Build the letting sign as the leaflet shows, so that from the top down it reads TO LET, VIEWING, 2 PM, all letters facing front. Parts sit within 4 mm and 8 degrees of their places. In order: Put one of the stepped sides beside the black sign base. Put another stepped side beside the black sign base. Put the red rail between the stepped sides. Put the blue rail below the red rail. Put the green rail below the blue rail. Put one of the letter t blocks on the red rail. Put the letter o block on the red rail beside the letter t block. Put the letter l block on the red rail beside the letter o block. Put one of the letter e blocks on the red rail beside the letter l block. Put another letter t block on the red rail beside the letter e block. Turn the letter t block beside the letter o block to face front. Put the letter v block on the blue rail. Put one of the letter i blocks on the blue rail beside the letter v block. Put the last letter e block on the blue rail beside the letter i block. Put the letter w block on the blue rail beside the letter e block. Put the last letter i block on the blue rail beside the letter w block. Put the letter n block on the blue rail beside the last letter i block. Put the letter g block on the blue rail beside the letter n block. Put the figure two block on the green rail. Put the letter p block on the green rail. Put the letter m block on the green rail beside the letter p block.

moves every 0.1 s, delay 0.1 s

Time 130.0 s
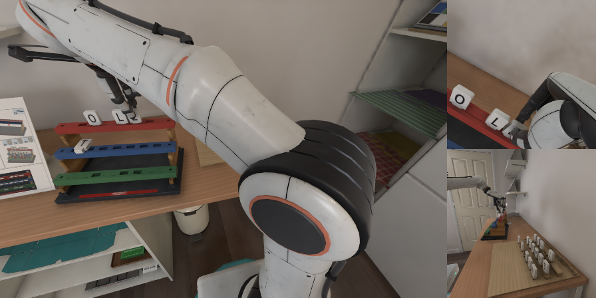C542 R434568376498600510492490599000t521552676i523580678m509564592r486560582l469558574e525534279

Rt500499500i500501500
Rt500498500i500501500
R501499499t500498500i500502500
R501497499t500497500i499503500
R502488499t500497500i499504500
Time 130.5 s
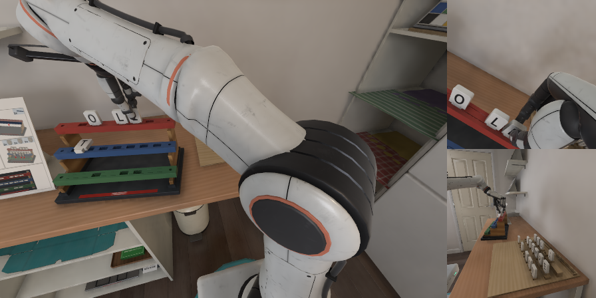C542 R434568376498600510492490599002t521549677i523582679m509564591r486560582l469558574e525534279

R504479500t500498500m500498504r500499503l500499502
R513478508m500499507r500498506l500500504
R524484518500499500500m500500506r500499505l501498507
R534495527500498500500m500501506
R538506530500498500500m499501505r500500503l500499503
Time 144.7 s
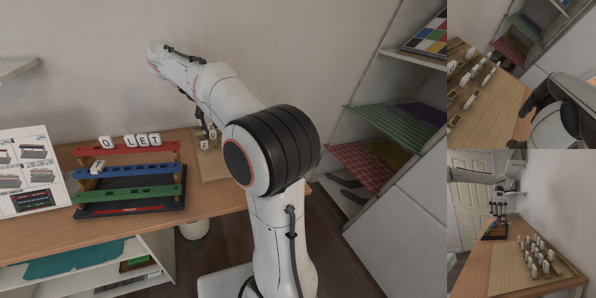C542 R497598392501600496599500517028t521532677i522601678m509561606r486557594l470555584e520538297

R501479499e500479500
R501479499e500479500
R501479499e500479500
R501479499e500479500
R501481499e500479500
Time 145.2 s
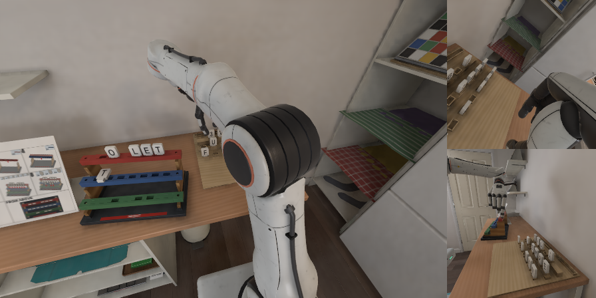C542 R497599392501600496599500517028t521532677i522601678m509561606r486557594l470555584e520538297

R501486499e500481500
R501492499e500488500
hold
hold
hold
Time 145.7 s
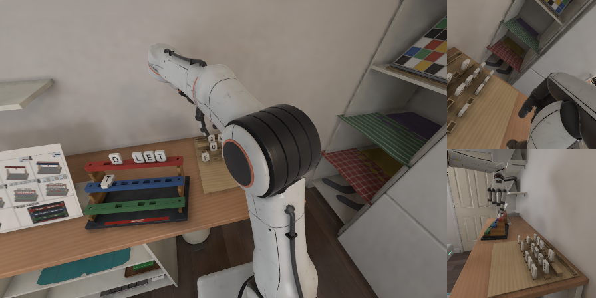C542 R497600392501600495599500517028t521532677i522601678m509561606r486557594l470555584e520539297

hold
hold
B499503500
B496511500
R500499499 B491522500
B487534500
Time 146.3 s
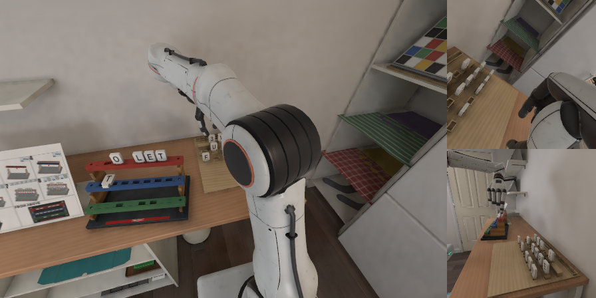C542 R497600392501600495599500517028t521532677i522601678m509561606r486557594l470555584e518539295

B483544500
B480553500
B479556500
B478558499
B478558499
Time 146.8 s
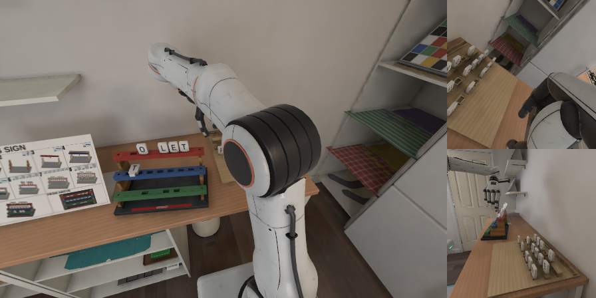C542 R497600392501600496599500517028t521532677i522601678m509561606r486557594l470555584e517539295

B478556500
B480551500
B483545500
B487535500
B491523500
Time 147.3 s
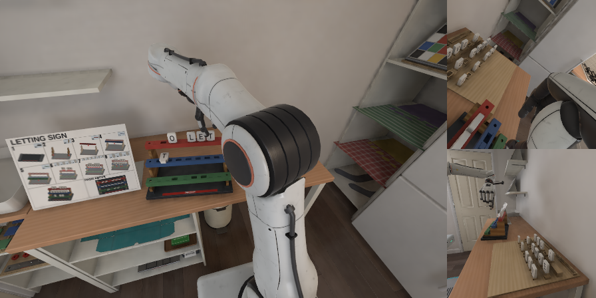C541 R497600392501600496599500517028t521532677i522601678m509561606r486557594l470555584e520539296

B496512500
hold
hold
hold
hold
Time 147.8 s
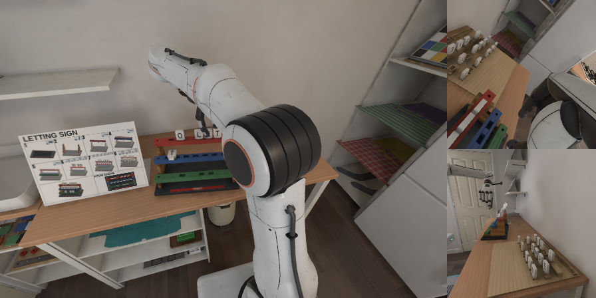C542 R497600392501600496599500517028t521532677i522601678m509561606r486557594l470555584e520539297

hold
hold
R492494500
R481491500
R470500501
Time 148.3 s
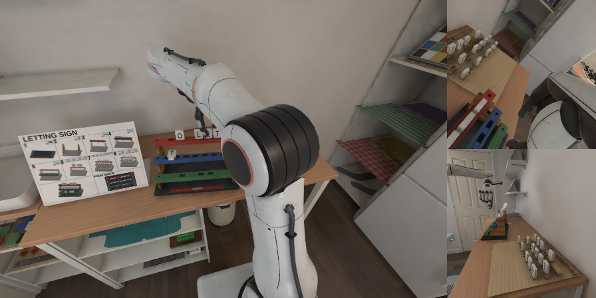C542 R494599392501600496599500517028t521532677i522601678m509561606r486557594l470555584e518540298

R461511501
R457518502
R456519502
R456519501
R456518501
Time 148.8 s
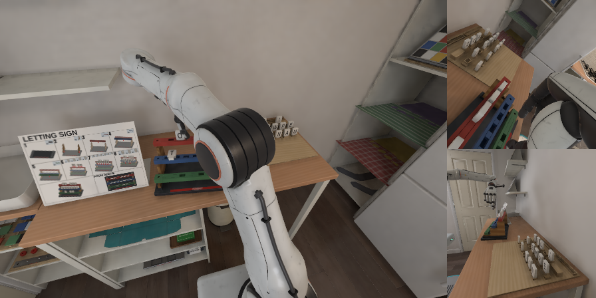C542 R473606393502600495599499517028t521532677i522601678m509561606r486557594l470555584e505547307

R456519502501500502500
R457519502
R461519501
R466520501500500501500
R478520501
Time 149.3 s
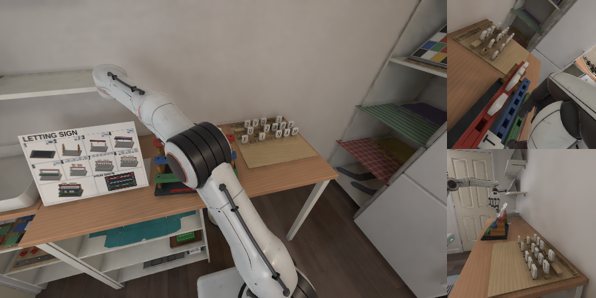C542 R450616394501600496599499516028t521532677i522601678m509561606r486557594l470555584e490561315

R488518500
R496509500
hold
hold
hold
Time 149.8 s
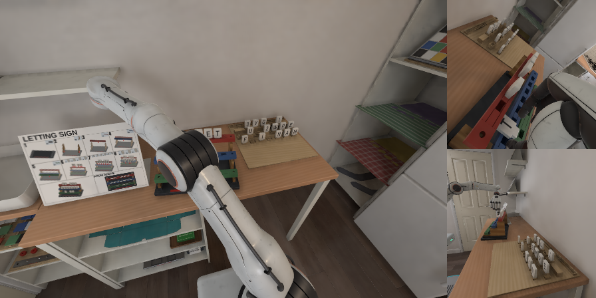C542 R445623394501600496599500516028t521532677i522601678m509561606r486557594l470555584e488563316

hold
R503501500500501500500
R504503500501502499500
R505504500501503499500
R505503499500503499500
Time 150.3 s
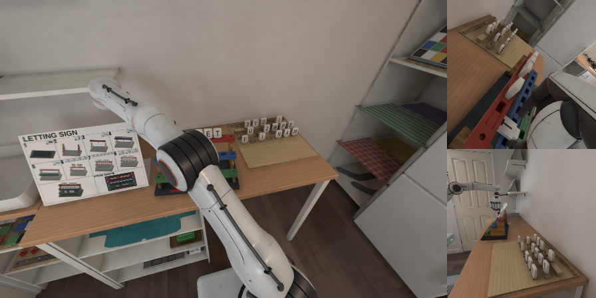C542 R445624395502600497599499514028t521532677i522601678m509561606r486557594l470555584e488563316

R505503499500502499500
R504503500501502499500
R504503500501502499500
R503504501500502499500
R503505501
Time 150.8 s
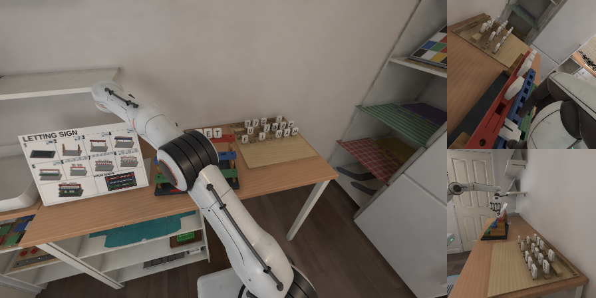C542 R447627395503600497599497510028t521532677i522601678m509561606r486557594l470555584e487565317

R502504501
R502504501
R501504501
R501505501
R500505501
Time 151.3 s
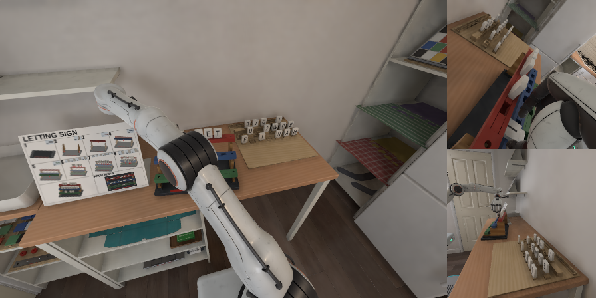C542 R447630396504600497599497509028t521532677i522601678m509561606r486557594l470555584e487566318

R501504501
R501504501
R501504500
R501504499
R502499499
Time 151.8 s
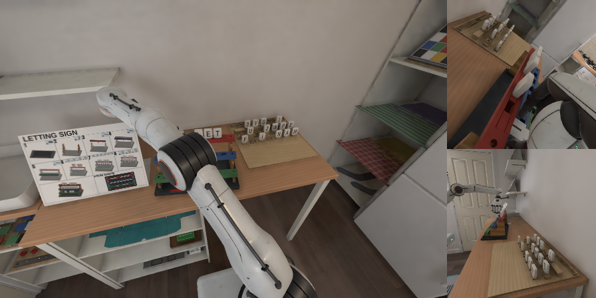C542 R447632397503600497600497509027t521532676i522601678m509561606r486557594l470555584e487566319

hold
hold
R501499499
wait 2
R502500499500500502500t500504500i500495499
R503500499500500505500t500509500i500489500
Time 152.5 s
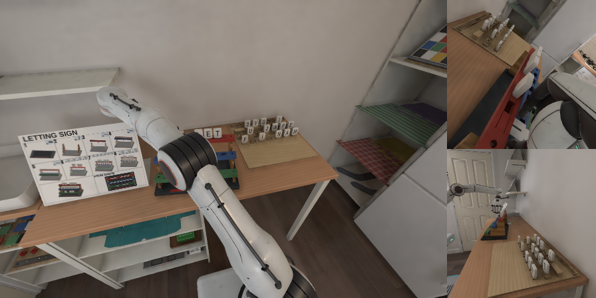C542 R447632397503600497599497510027t521532676i522601678m509561606r486557594l470555584e487566319

R503500499t500511500i500487500
Rt500507500i500494500
Rt500502499i500497498m500500499r500500499l500501500
Rt501506498i501494497m500500496r500500496l500501497
Rt500507498i501492498m500499495l501501496
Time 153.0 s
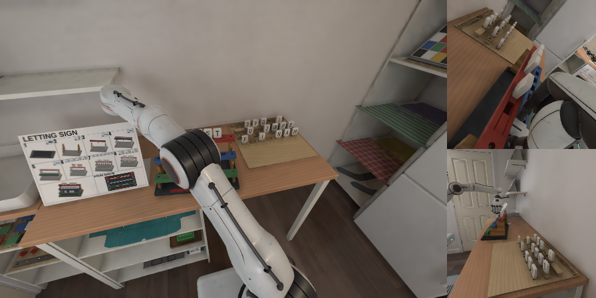C542 R447632397499600497600501510017t521539677i522593678m509562605r486557594l470555584e489564318

Rm500500495r500500496
Rm500500495r500500496l501501496
Rm500500495r500500496
Rt501508498m500500496r500500496l500501497
Rm500500496r500501496l500501497
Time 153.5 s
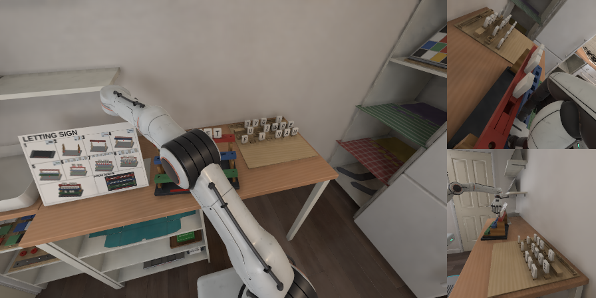C542 R447632397499600497600501510016t521540676i522592678m509561597r486557587l470557578e489564318

Rm500500496r500501496l500501497
Rm500500496r499501496l500501497
R501499499m500501496r499501497l500501497
R501496498
R502492497m500502498r500502498l500501499
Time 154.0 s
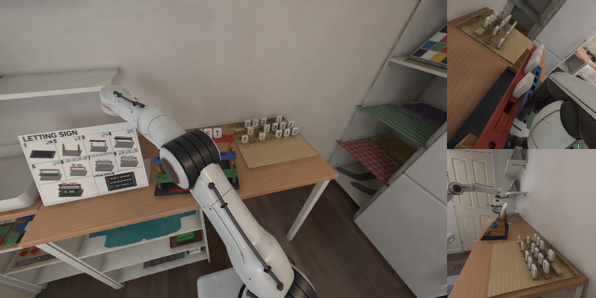C542 R447632397500600497600501510016t521540676i522592678m510562591r486558581l469559573e489564318

R502489494
R502488491
R502488489r499502499
R503488489
R503490489
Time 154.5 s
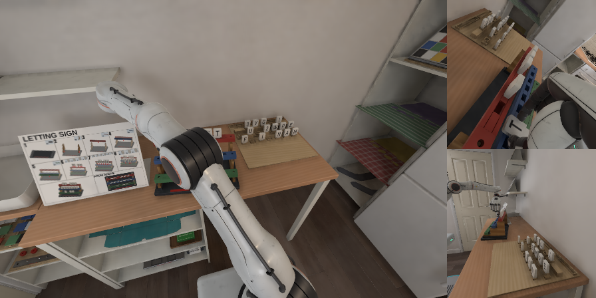C542 R448627394499600497600501510017t521540676i522592678m510564589r486560580l469559572e490561315

R502491491
R502494494
hold
hold
hold
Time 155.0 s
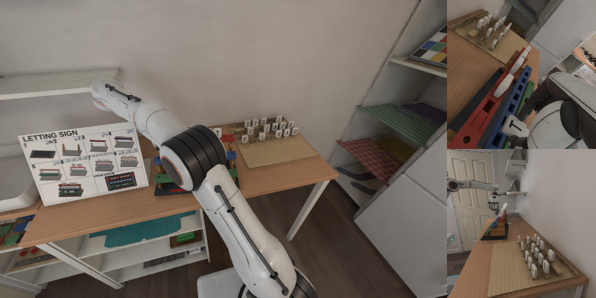C542 R448623390499600497600501510017t521540676i522592678m510564589r485561579l469560572e492558313

R501492498504502501500
R501484497509503501500
R501478496514503501500
R501478495516503501500
R501478495517504501500
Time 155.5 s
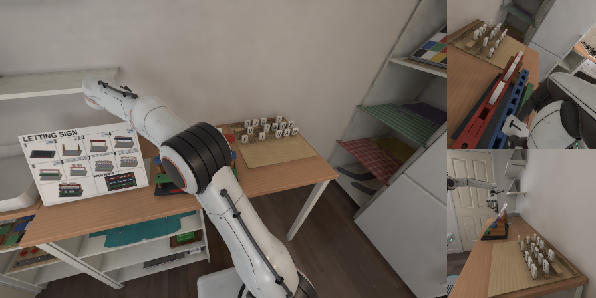C542 R448616390498599515600501505017t522540676i522592678m510564589r485561579l469560572e495552306

R501478496518505500500
R500480497517505500500
R499481496517504500500
R500482497517504499500
R500482497517504499500
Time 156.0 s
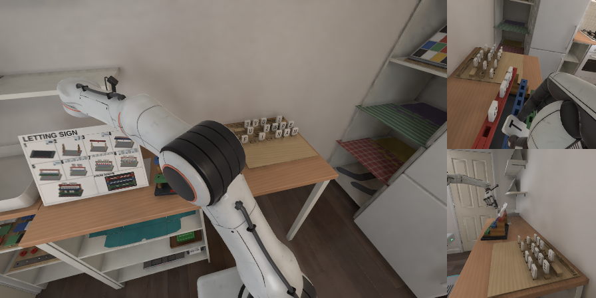C542 R447606390500590544600501498017t522540676i522592678m510564589r485561579l469560572e498547299

R499483498517504499500
R498485499517505499500
R495489502517505499500
R493493506517504498500
R490498508518504497500
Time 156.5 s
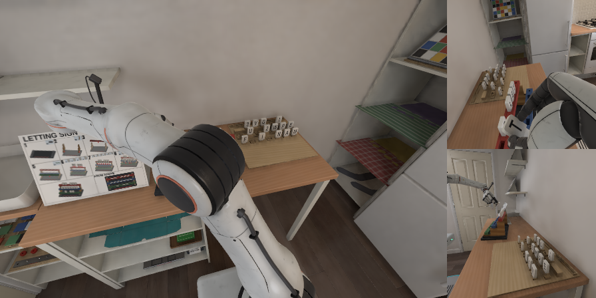C542 R445597393507569572599501490017t522540676i522592678m510564589r485561579l469560572e497546294

R489501510518504498500
R488503512518504498500
R489503513517504497500
R488505512517504497500
R489507512517504497500
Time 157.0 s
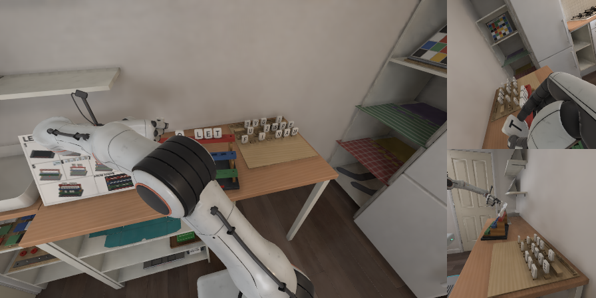C542 R439597400516542589598501482017t522540676i522592678m510564589r485561579l469560572e485555299

R492514508518504496500
R495521504518504496500
R497524502517504496500
R499524501515503496500
R501522500511503497500
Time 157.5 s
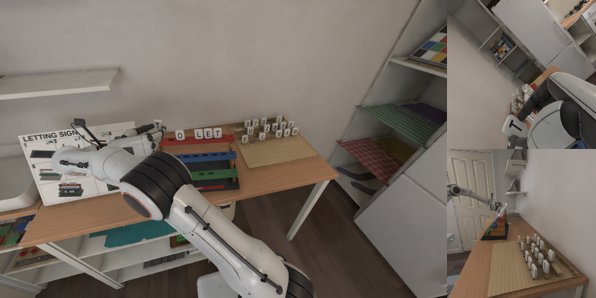C542 R436606403525511596597501475017t522540676i522592678m510564589r485561579l469560572e474569304

R501517499508502498500
R501509499
hold
hold
hold
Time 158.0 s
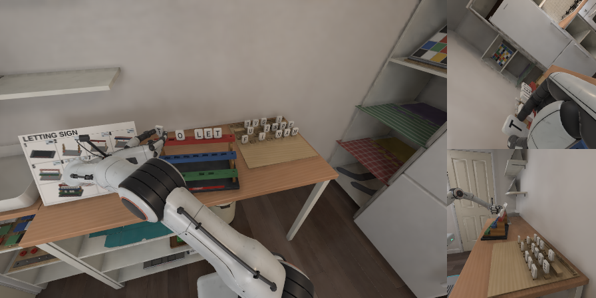C542 R436611403527504596596501473017t522540676i522592678m510564589r485561579l469560572e471574306

hold
hold
R502498499
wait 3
R501500499
R502502500500500501500
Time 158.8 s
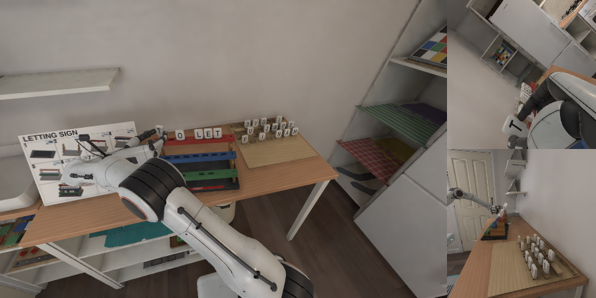C542 R436611403527504596596501473017t522540676i522592678m510564589r485561579l469560572e471573306

R502503500
R502504500
R502504499500500501500
R502504500
R502504500
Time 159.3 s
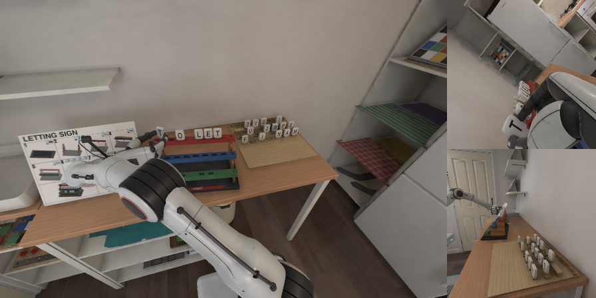C542 R437613403527505596596502473017t522540676i522592678m510564589r485561579l469560572e471574306

R502504500
R502503499499499500500
hold
hold
hold
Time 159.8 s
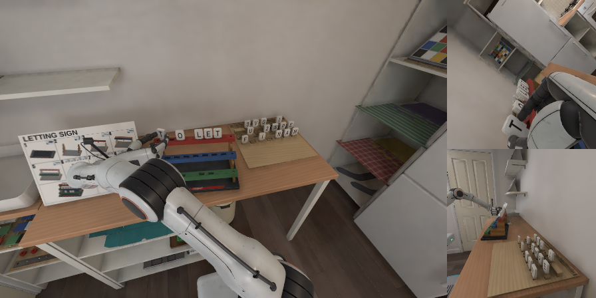C542 R437615404526505596596502474017t522540676i522592678m510564589r485561579l469560572e471574306

Rt500504499i500496499
Rt500501500i500499500
Rt500499500i500501500
Rt500498500i500502500
Rt500498500i500502500
Rt500497500i500503500
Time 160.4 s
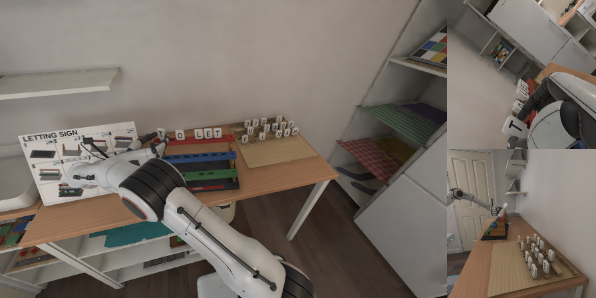C542 R437615404526505596596502474020t521538676i521595678m510564589r485561579l469560572e471574306

Rt500495500i500506500m500499506r500498505l501497503
Rm499499508l500498504
Rm499499508r501496506l501497508
Rm499500508r500499507l500500505
Rm500499507r500499506l501499503
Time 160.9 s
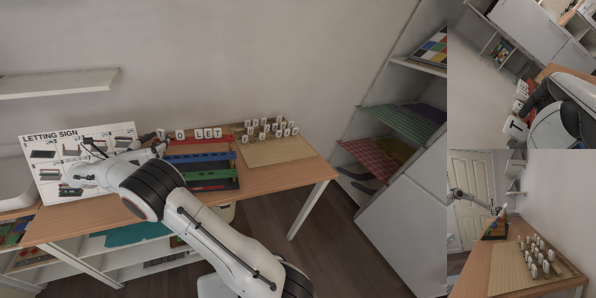C542 R437615404526505596596502474027t521533676i521601678m509562599r486557587l469556580e471574306

Rm500499505r500500506l501500502
Rm500500503r500500503l501500502
Rm500501502r500500503l500500502
R500498494m500501502l500500503
R497496485
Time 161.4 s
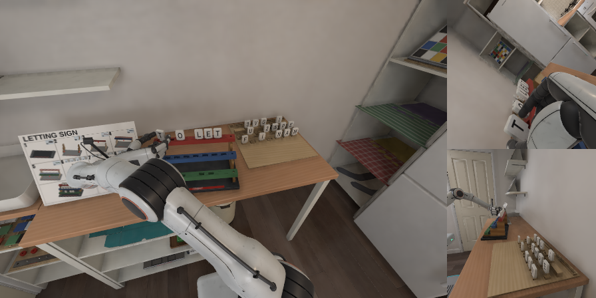C542 R437615403526505596596502474027t521533676i521601678m509562604r486557593l469556582e471574306

R495490477496498500500m500500501
R495482472487494501500l501499501
R499475479481489500500
R504470494478486497500
R508470507478484495500
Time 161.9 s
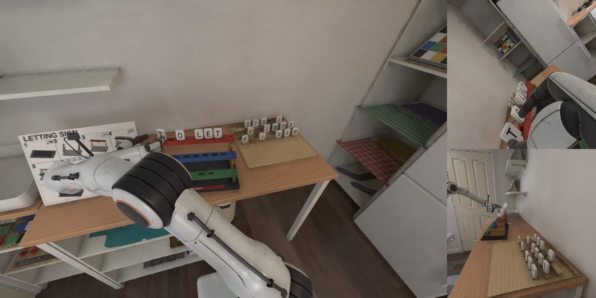C542 R434607393512528595599495489027t521533676i521601678m509562605r486557594l470555585e481557296

R509471512479483494500
R508474512481482492500
R508475513482481491500
R508475513483479491500
R508476513485479490500
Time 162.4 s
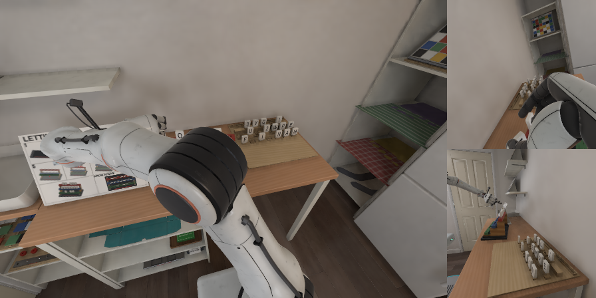C542 R436595400488560579595483528027t521533676i521601678m509562605r486557594l470555585e503542289

R507477513486479490500
R506478513486479489500
R506483513486478489500
R506495513487478489500
R505506512488478489500
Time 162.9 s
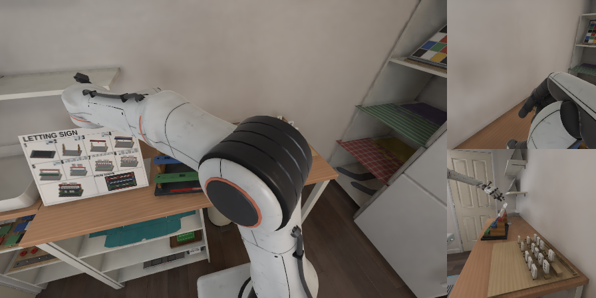C542 R438588406476582552571478567027t521533676i521601678m509562605r486557594l470555585e516537286

R504515509488478489500
R503519506488480490500
R502520504489481490500
R501519504490482490500
R501516503492486492500
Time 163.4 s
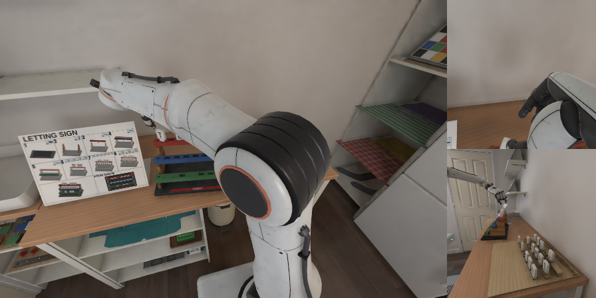C542 R438598407480595524536484592027t521533676i521601678m509562605r486557594l470555585e519537288

R501511502495492496500
R502504500498497499500
hold
hold
hold
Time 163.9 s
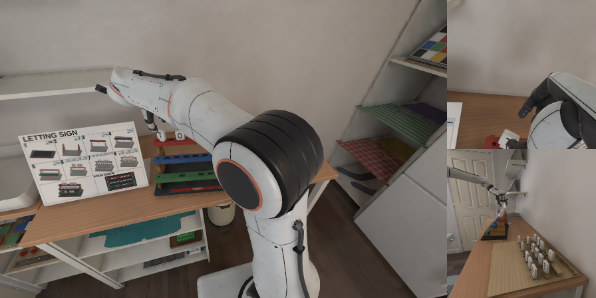C542 R439601407483597518528487595027t521533676i521601678m509562605r486557594l470555585e518537290

hold
Rt500502501i500497500
Rt500507501i500491500
Rt500511500i500487500
Rt500508500i500491500
Rt500505499i500495499m500500499r500500499l500500499
Rt500501500i500497500m500500501r500501500l500501500
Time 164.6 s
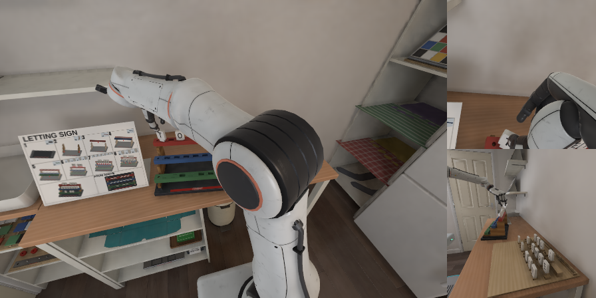C542 R439601407483597518528487595010t521543677i522589678m509562605r486557593l470555584e518537290

Rt500504500i500497500r500501500l501500500
Rt500500501i499500500m500500501r500500501
Rt500504499i500495499m500500499r500500499l500500499
Rt500502500i500499500m500500499r500499500l499500500
Rl500500501
Rl501500501
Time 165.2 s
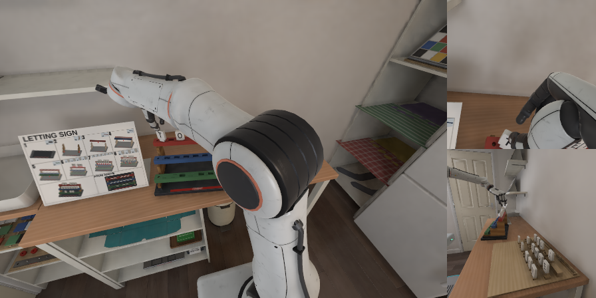C542 R439601407483597518528487595005t522547677i522586678m509562605r486557594l470555585e518537290

Rl501500500
Rr500501500
hold
R501501499
R499509496500500499500
R498517494501500499500
R499518496
R501514498
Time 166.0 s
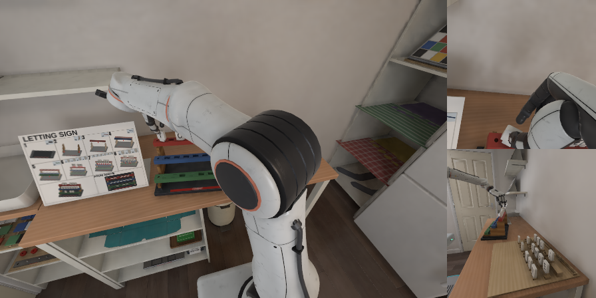C542 R438607406484597519528486595005t522547677i522586678m509562605r486557594l470555585e518537290

R501508499
hold
hold
hold
Rt500504500i501497500
Rt500506500i501495500
